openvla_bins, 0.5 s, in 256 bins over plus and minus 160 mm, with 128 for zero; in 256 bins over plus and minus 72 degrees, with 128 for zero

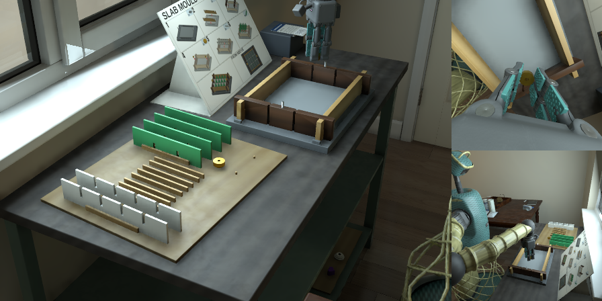R 248 -268 1618, -1 86 51, -23 -50 84, 24. Camera 754, 0 -85 -52

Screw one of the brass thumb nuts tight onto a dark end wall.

151 122 162 129 118 122 33
